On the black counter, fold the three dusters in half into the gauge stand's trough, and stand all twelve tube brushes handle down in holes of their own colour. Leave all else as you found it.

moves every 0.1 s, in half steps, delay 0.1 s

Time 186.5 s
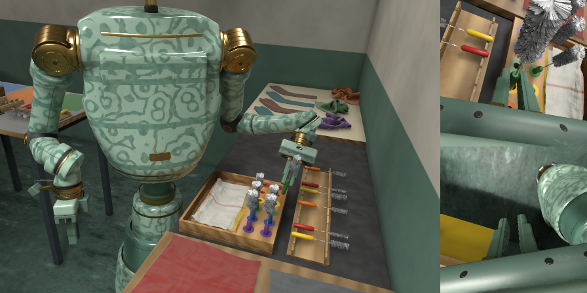C525 R413655420502599486482514597015e369613485 L558633466467571438406482530013e518611539

L473500473482516493500
L475500475484514495500
L479500479486512495500e477510475
L481504483488510495500
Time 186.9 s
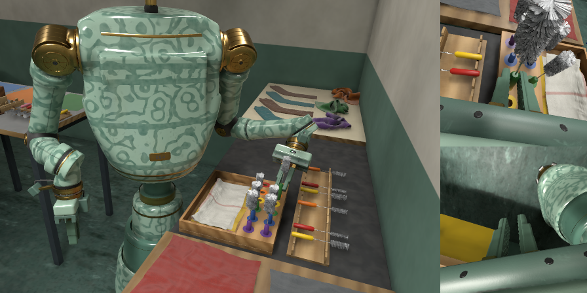C525 R413655420502599486482514597015e369613485 L552634459462563432410493543013e512614535

L483508485490508497500
L487516487492506498500
L489522491494506498500
L492522492
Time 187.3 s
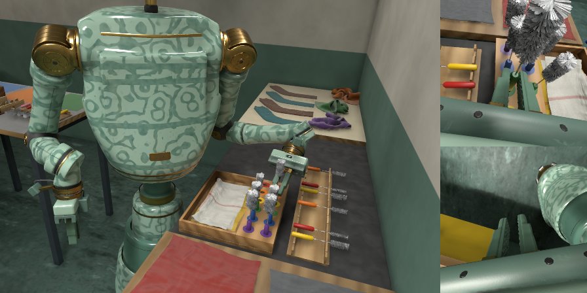C525 R413655420502599486482514597015e369613485 L549635456460559430412499548013e508615530

L496516496498502498500
L498508498e498500502
hold
hold
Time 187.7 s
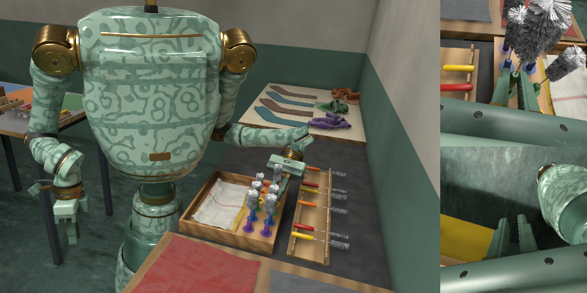C525 R413655420502599486482514597015e369613485 L547639455459558429413501550013e506616528

hold
L500502502
L502506502
L502512502
L500514500
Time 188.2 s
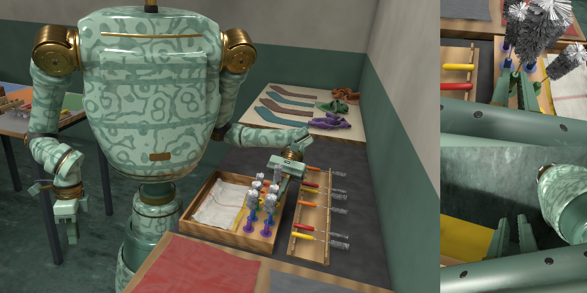C525 R413655420502599486482514597015e369613485 L548640455460558429413501550013e506616528

L500514500502500500500
L500514500e504498506
L500516502e505498510
L500518502e502498506
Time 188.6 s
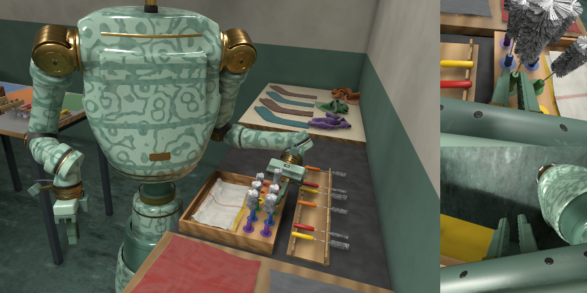C525 R413655420502599486482514597015e369613485 L548643455459558430413500550013e506616528

L500520500
L500520500
L500516500
L500510500
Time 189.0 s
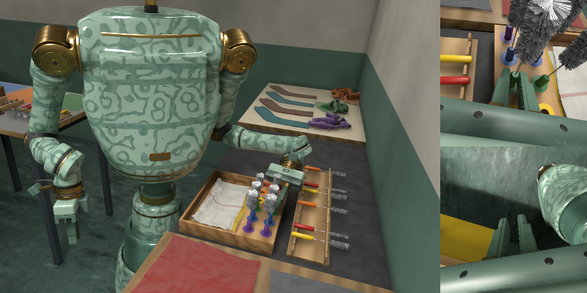C525 R413655420502599486482514597015e369613485 L548647455459558430413500550013e506616528

L500506500
hold
hold
L500498502
L500498502500500500513
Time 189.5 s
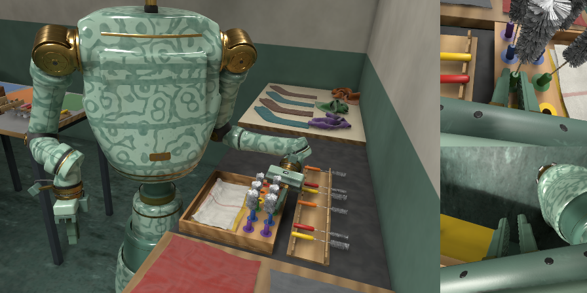C525 R413655420502599486482514597015e369613485 L548649455459558430413500550013e506616527

hold
hold
hold
hold
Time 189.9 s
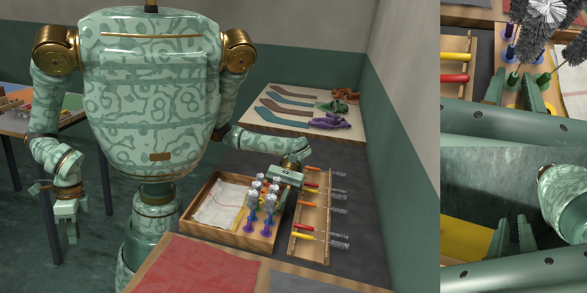C525 R413655420502599486482514597015e369613485 L548649455460558430413500550026e506616528

hold
hold
hold
hold
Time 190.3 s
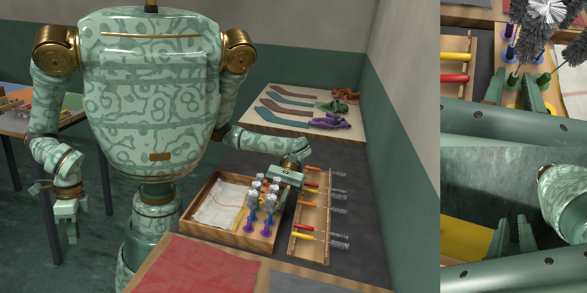C525 R413655420502599486482514597015e369613485 L548649455459558430413500550026e506616528

hold
hold
L502494506
L507488516
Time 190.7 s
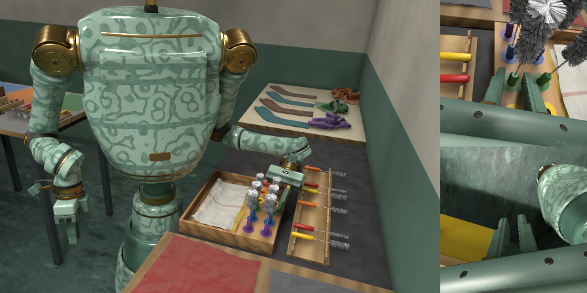C525 R413655420502599486482514597015e369613485 L548648455459558430413500550026e506616528

L511482525
L514478529
L515478527
L515480521
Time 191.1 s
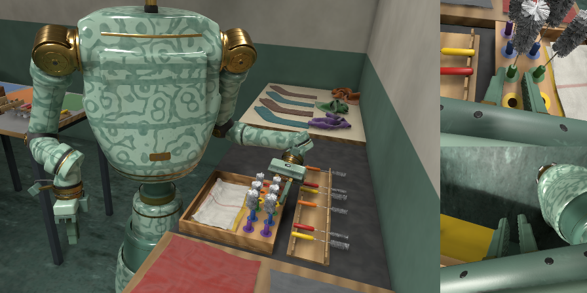C525 R413655420502599486482514597015e369613485 L550644461460558430413500550026e508614533

L515482511
L514486503500500502500
L518488499504496504500e518500501
L520488497508492504500
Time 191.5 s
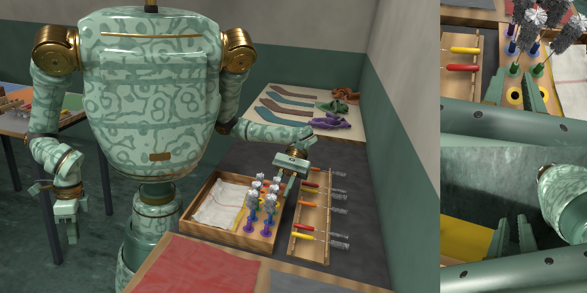C525 R413655420502599486482514597015e369613485 L553641463459558430413499550026e512613537

L524488495512490503500
L526490495516488505500
L528490495518484507500
L530490492520482507500
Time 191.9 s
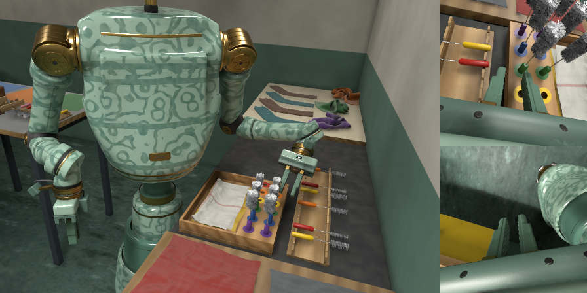C525 R413655420502599486482514597015e369613485 L559639462463564433410491542026e517612537

L530490492525480509500
L532492494525478509500e546492504
L532494494527478511500e548492501
L530494494527478511500
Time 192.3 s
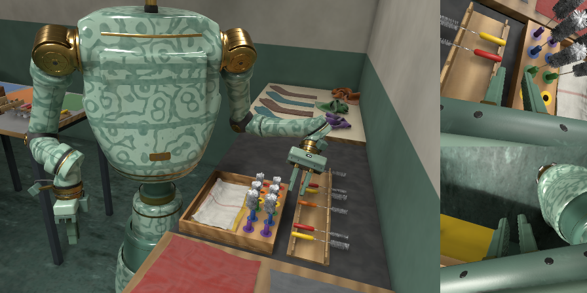C525 R413655420502599486482514597015e369613485 L565637461468573440406479525026e526611539

L528494495529476510500
L526494495529476510500
L524494497529476510500
L522496497529478510500e556478497
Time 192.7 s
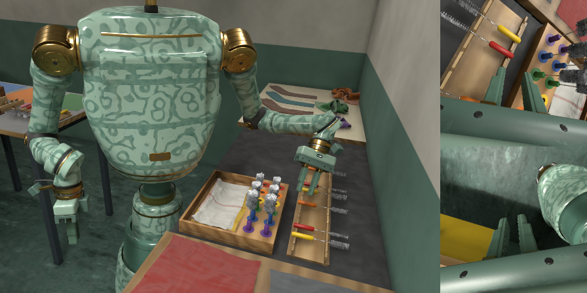C525 R413655420502599486482514597015e369613485 L570636460470581450405469506026e539607540

L518498497526478509500
L514498497525478509500
L510500497525480509500
L506500496523482509500
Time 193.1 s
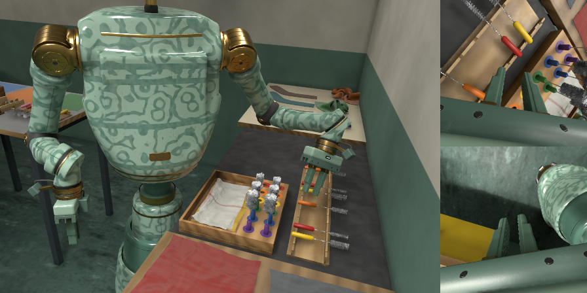C525 R413655420502599486482514597015e369613485 L575636459471588463409463481026e550602539

L504500494523480509500
L501502490523480509500
L499504484523482509500
L497504480525480509500e544478470
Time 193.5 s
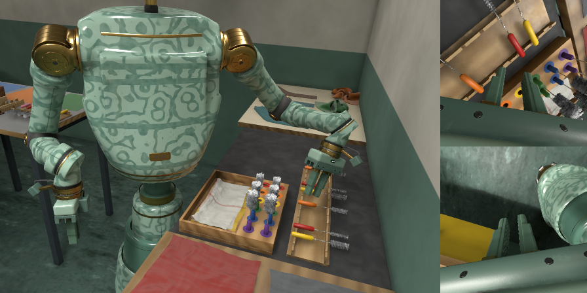C525 R413655420502599486482514597015e369613485 L575636457470592475416462462026e560596537

L495504478525480509500e544478464
L495506476525480509500e544478460
L495506474525480511500e542478456
L495506472525478509500
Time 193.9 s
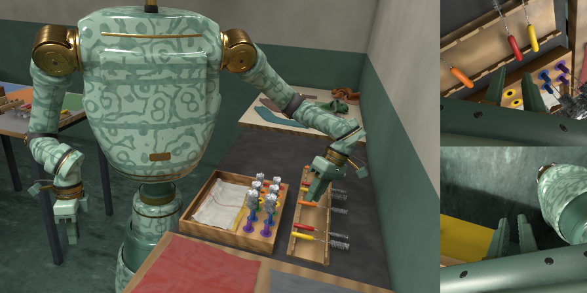C525 R413655420502599486482514597015e369613485 L574638453466593486424464445026e570591530

L494508470525478509500
L492510470525480509500
L494510468523480509500
L494510468523480509500
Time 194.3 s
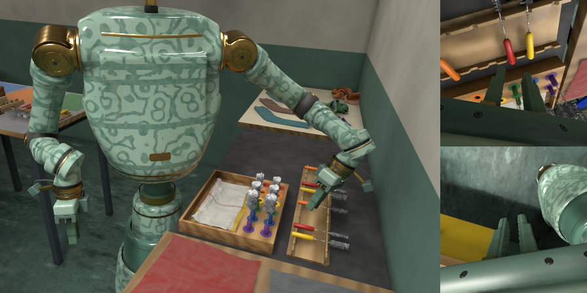C525 R413655420502599486482514597015e369613485 L573640446460592499438473426026e578587518

L492510470523482509500
L491510472520482507500
L493512476518482507500
L493512478518484507500
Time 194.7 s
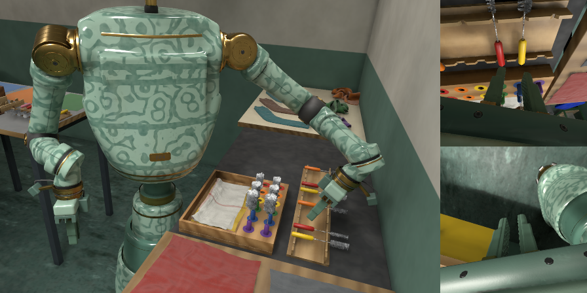C525 R413655420502599486482514597015e369613485 L572642439454588508451482415026e580587507

L493512480518484507500
L495514484516486505500
L495514488514488505500
L496516494512490505500
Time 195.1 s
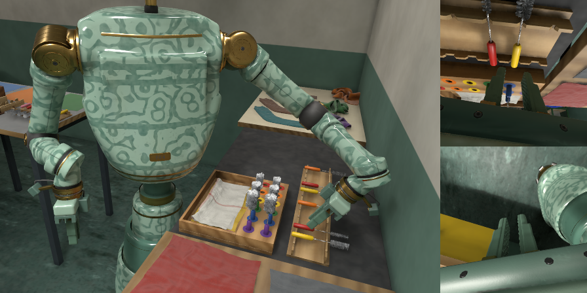C525 R413655420502599486482514597015e369613485 L571645435448584514461492408026e579588498

L498520498512490503500
L498524500510490503500
L500526500506494504500
L500526502504496502500
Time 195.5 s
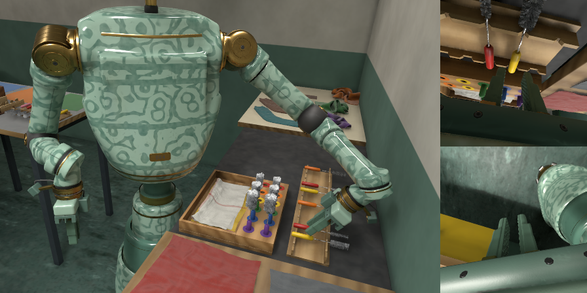C525 R413655420502599486482514597015e369613485 L570650435444581517468498405026e577590493

L498526502e483516491
L500524502e484516493
L500522500
L500520500
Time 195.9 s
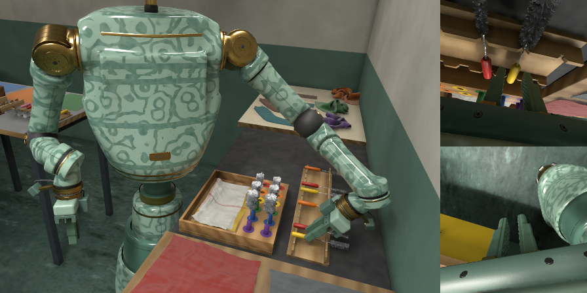C525 R413655420502599486482514597015e369613485 L570655435443581518469499405026e574592490

L500514500
L500510500
L500504500
hold
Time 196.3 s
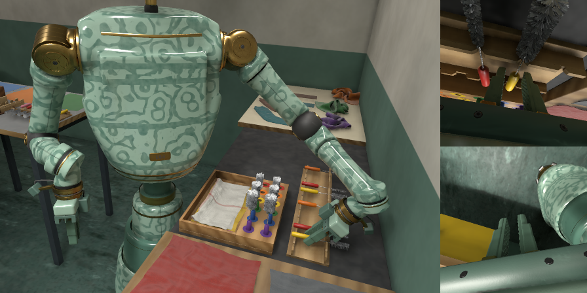C525 R413655420502599486482514597015e369613485 L570658435444581518469499405026e573594489

hold
L500498500500500500495
hold
L500500500500500500495
hold
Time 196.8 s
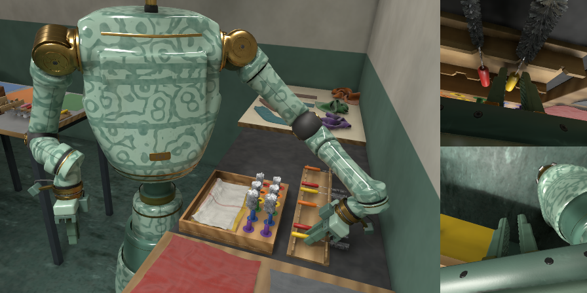C525 R413655420502599486482514597015e369613485 L570658435444581518469499405021e573594489

L498500500500500500495
hold
L500498500500500500496
hold
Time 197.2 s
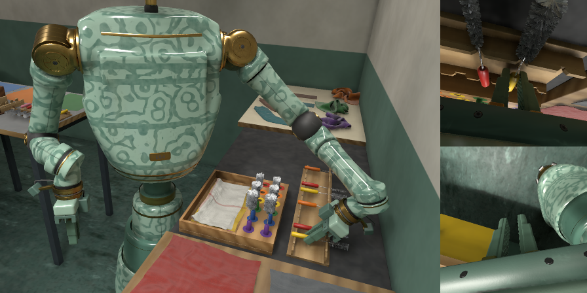C525 R413655420502599486482514597015e369613485 L570658435444581518469499405013e573594489

hold
hold
L500492502
L500484502
L498474500
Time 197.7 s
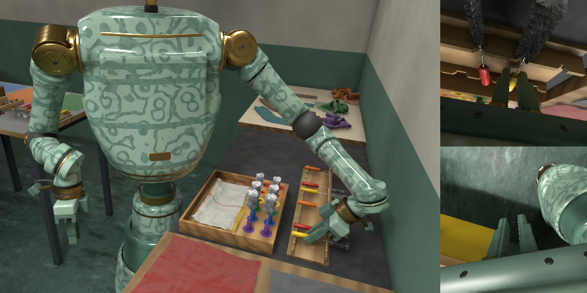C525 R413655420502599486482514597015e369613485 L570657435444581518469499405013e573594489

L500468500
L500468500
L500472502
L500476506498502500500
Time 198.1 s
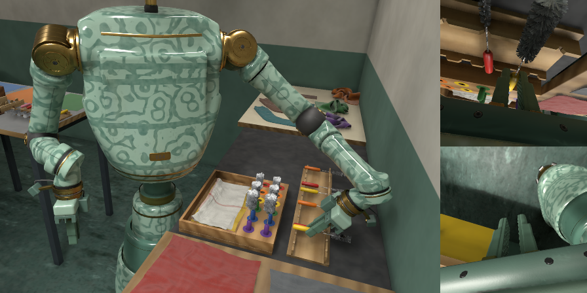C525 R413655420502599486482514597015e369613485 L570652435444581518469499405013e576591491

L501476510496504498500
L503478514492506496500
L505478520488510497500
L505480526486512497500
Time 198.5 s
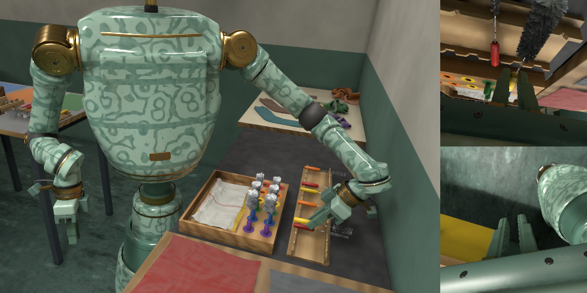C525 R413655420502599486482514597015e369613485 L570646437446583516465496406013e578588496

L508482530484514495500e509492550
L508482534482516493500e505492556
L508482538480518493500
L508482540477520491500
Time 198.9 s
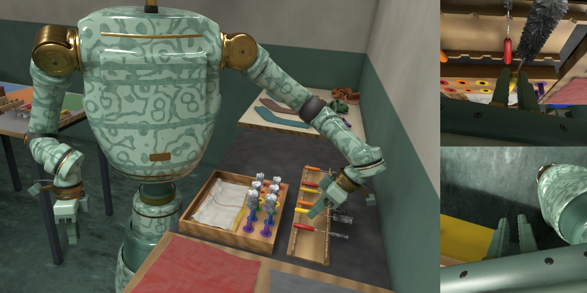C525 R413655420502599486482514597015e369613485 L572642444452587510455486412013e580586507

L508484542475520491500
L508486540475522491500
L508486540474522491500
L508486540473524489500e470510568
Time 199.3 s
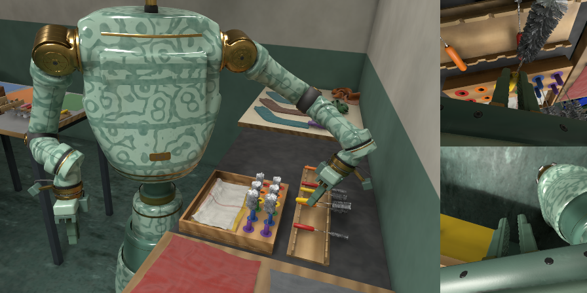C525 R413655420502599486482514597015e369613485 L574640452458591502443475422013e580583521

L506486540471524490500
L506488538471524490500
L506490536473524489500
L504492532473524489500
